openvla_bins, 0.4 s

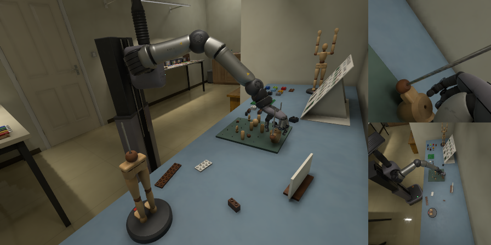R 375 35 706, 6 93 36, 76 19 -63, 32, tips 13 9 104, 13 70 105, 5 36 63, -9 34 55. Base. Camera 1143, -12 -91 -40

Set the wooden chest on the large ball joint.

128 130 129 128 128 128 102 128 128 128 128 128 128 128 128 128 128 128 128 128 128 128
